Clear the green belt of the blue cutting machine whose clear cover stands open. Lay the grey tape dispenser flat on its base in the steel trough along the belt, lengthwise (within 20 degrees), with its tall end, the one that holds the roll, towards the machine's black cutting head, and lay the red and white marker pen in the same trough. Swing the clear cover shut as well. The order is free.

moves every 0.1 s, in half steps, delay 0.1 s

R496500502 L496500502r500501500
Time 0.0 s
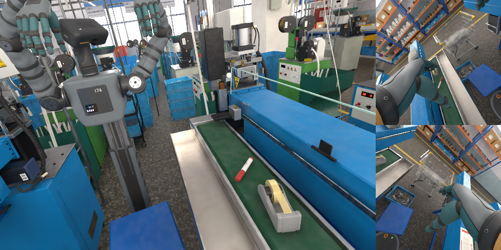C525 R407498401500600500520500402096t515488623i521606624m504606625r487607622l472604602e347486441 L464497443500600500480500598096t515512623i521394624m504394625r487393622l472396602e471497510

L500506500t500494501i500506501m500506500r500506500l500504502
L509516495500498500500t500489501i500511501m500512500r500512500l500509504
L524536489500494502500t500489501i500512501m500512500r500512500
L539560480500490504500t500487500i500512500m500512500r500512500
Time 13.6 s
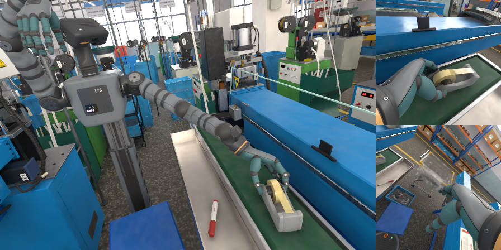C525 R408498401500600500520500402096t515488623i521606624m504606625r487607622l472604602e347486442 L546613367502575433400500498052t515485624i521418625m504418625r487417621l473422609e484575457

L493492505
L490490515t504460488i499523496m501514498
L489488529t504461488m501513498
L484490546t503462489i499522496r501506500
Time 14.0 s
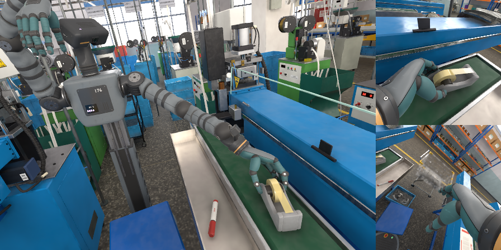C525 R408498401500600500520500402096t515488623i521606624m504606625r487607622l472604602e347486442 L546613369502575433400501497052t515485624i521418625m504418625r487418621l473422609e486577461

L479492558t503463489e526506570
L477494562498500502500t503464490i500521497m500512498
L477494560t503465490
L478494548
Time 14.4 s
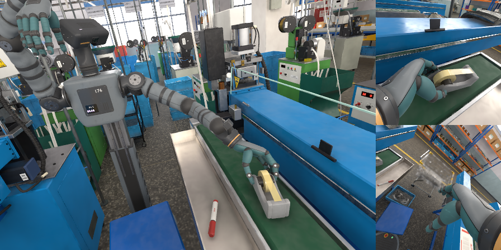C525 R408498402500600500520500402096t515488623i521606624m504606625r487607622l472604602e347486442 L542612381502574433400500497052t515485624i521418625m504418625r488418621l473422609e491577478

L484500532t502473494i500515498m501509499r500504500
L490502519t500491499i500505500m500503500r500501500
Lt500501500i500499500m500499500r500499500l500499500
L498496504t500501500m500499500r500499500l500498500
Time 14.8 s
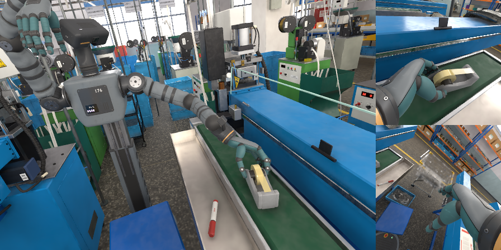C525 R408498401500600500520500402096t515488623i521606624m504606625r487607622l472604602e347486442 L540613387502574433400500497054t515486624i521418626m504418625r487417622l473422609e492576483

Lt501501500i500498500m500498500r500498500l500497500
Lt501501500i500497500m500498500r500497500l500497500
Lt501505500i500494500m500495500r500494500l500493500
Lt501510499i500493500m500493500r500493500l501493500
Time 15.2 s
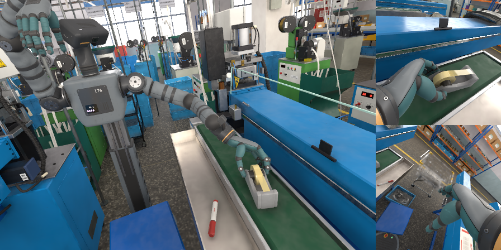C525 R407498402500600500520500402096t515488623i521606624m504606625r487607622l472604602e347486441 L540612387502574433400500497059t515489624i521415626m504415625r487415622l473419609e493576483

Lt500507500i500496500m500495500r500496500
Lt500502500i500500499m500499500r501500500
L498502502i500503500m500503500r500503500l500498500
Ll499498500
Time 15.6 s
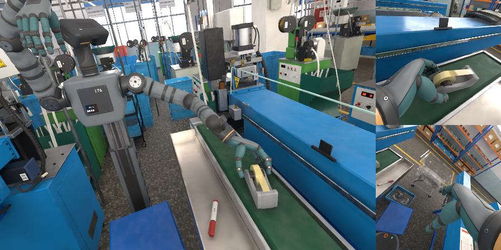C525 R408498401500600500520500402096t515488623i521606624m504606625r487607622l472604602e347486441 L540613387502574433400500497070t515496624i521411625m504410625r488410622l473412609e492576483

hold
Lt500499500
hold
L496498500504500500500t501500500i500499500m500499500r500499500l500499500
L497498494510500499500t500501500
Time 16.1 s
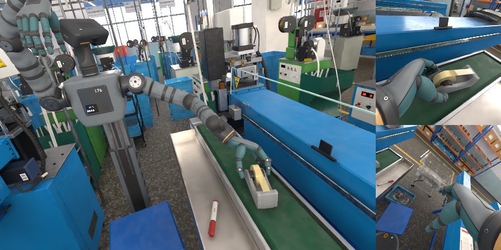C525 R408498401500600500520500402096t515488623i521606624m504606625r487607622l472604602e347486441 L540613387502574433400500497067t515494624i521413626m504413625r487412622l472410609e492576482

L498498482518500500500t500498500i501500500m500501500r500501500l500501500
L499500472526500501500t500489500i500505500m500503500r500502500
L498500470528500501500t500498500i500500499m500501500
L495500475522502499500t500488500i500506500m500504500l500497499
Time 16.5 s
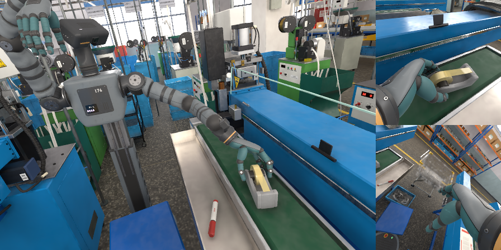C525 R408498401500600500520500402096t515488623i521606624m504606625r487607622l472604602e347486441 L540614382501584446400500497061t515490624i521415626m504414626r487413622l473414610e490576470

L494500485514502500500t500502500i500499500m501500500l500498499
Lt501503500
Lt501505500m500499500l501501500
Ll501501500
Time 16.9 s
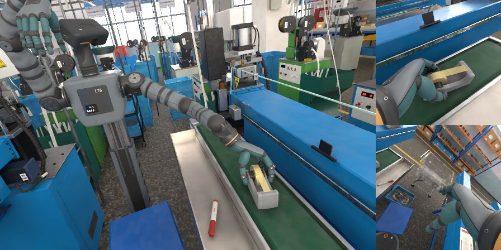C525 R408498401500600500520500402096t515488623i521606624m504606625r487607622l472604602e347486441 L540614380500589454400500498062t515491625i521415626m504415625r487413622l472413610e489575465

Lt500494500i500506500m500506500r500506500l500495499
Lt500489500i500511500m500511500r500511500
Lt500489500r500511500
L498498502t500500499i500501500m500500499r500505500
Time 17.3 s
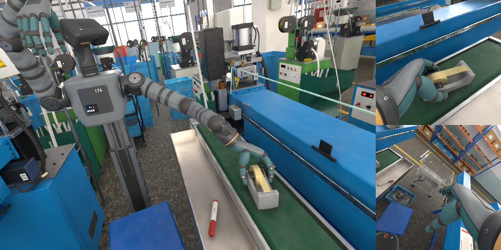C525 R407498401500600500520500402096t515488623i521606624m504606625r487607622l472604602e347486441 L540614380501588453400500498055t515489625i521419626m504420626r487420622l473412609e489575465

Lt501483498i500507499m500503499r500502500l500499500
Lt502465493i499515498m500507498r500503499
Lt504453486i499522495m500511497r500505499l500501500
Lt504455486
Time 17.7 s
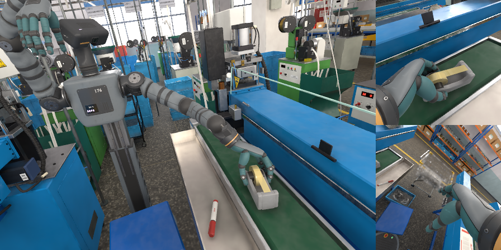C525 R407498401500600500520500402096t515488623i521606624m504606625r487607622l472604602e347486442 L540614379501588453400500498053t515488624i521421626m504420625r487421622l473411609e488575465

L500488504t504455486i500525495m501514497r501506499l500502500
L500470504l500502501
L500452504
L496446503t503458487i499524495
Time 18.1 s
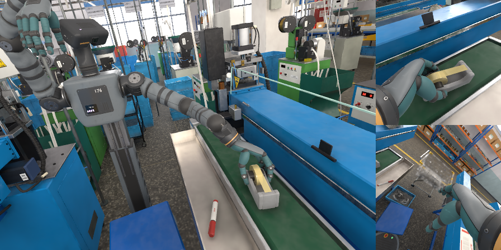C525 R408498401500600500520500402096t515488623i521606624m504606625r487607622l472604602e347486442 L540610380501589454400500498052t516487625i521420626m504420625r488421621l472413610e489574465

L494452503t502461489i499522495m500512497r500505499l500499500
Lt502463490i500520496l500498499
Lt502465491m500511498r500504500
Lt501466492i500519497
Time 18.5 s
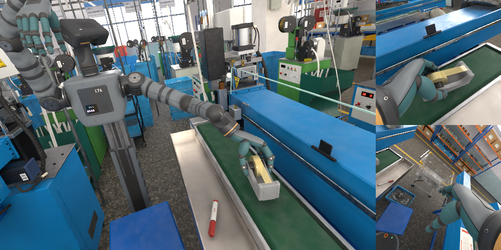C525 R407498401500600500520500402096t515488623i521606624m504606625r487607622l472604602e347486442 L540605380501589454400500498052t515487625i521420626m504420625r487421621l473413610e490572465

L498494502t501467492l499497499
L489494509i500518497m501510498
L478494519498498498500t501468493
L457494537498494500500t501467492
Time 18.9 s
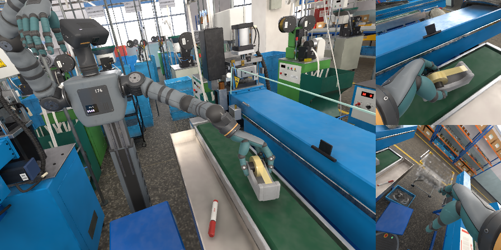C525 R408498401500600500520500402096t515488623i521606624m504606625r487607622l472604602e347486442 L538605381501589454400500497052t515487625i521420626m504420625r487421622l473414610e491573468

L431494556498492500500t501466491i500519496e517500560
L411496572498490500500e520492573
L400496583500490500500t502464491i499520496m500512498e516486570
L397496584500490500500t502462490i499521496e513480560
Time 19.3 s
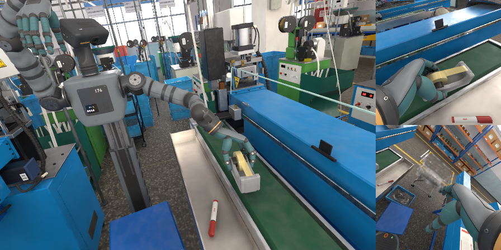C525 R408498402500600500520500402096t515488623i521606624m504606625r487607622l472604602e347486442 L523605393505588453400501491052t515487624i521420626m504420625r487421622l473413610e494572483

L397496584500488502500t502461489m500512497
L400502583500488502500r501505499
L404508579500490500500t502462490
L420526567500492500500
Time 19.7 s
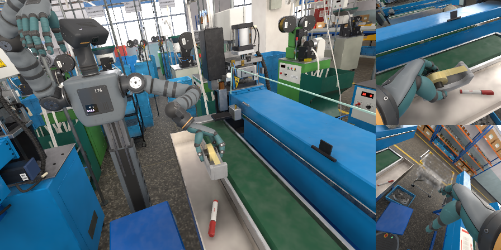C525 R408498401500600500520500402096t515488623i521606624m504606625r487607622l472604602e347486441 L501606411508588453401500483052t515487624i520420626m504421625r487421621l473413610e496568492

L446552544500494500500
L471576523500496502500
L489586509t502463490i500520496m501511497r500504500e485534506
L495578505e486530502
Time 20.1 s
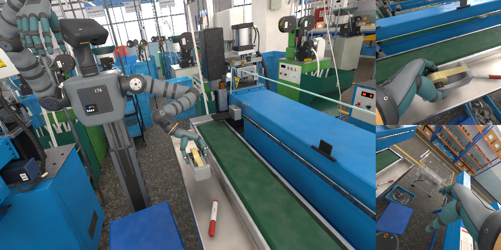C525 R408498401500600500520500402096t515488623i521606624m504606625r487607622l472604602e347486441 L492622419510588454402500479052t515487625i520420626m504421625r488421621l473413610e493575494

L498560504e486526502
L498542504e488520501
L498528504e492514499
L498518502t501481497i500510499m500506499r500502500l500499500e494510497
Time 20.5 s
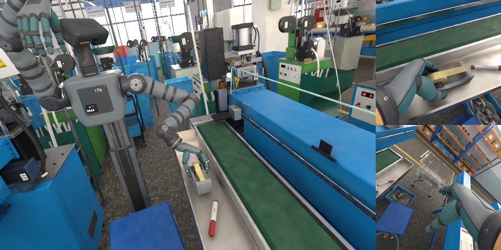C525 R408498401500600500520500402096t515488623i521606624m504606625r487607622l472604602e347486441 L492633419510588454402500479052t515487624i521420626m504420625r487421622l473413610e490580495

L496508500t500501500i500501500m500501500r500501500l501500500e496506498
Li500499500m500499500r500499500l500499500
L498502502t500501500i500498500m500498500r500498500l500498499
Lt500501500i500498500m500498500r500497500l499497499
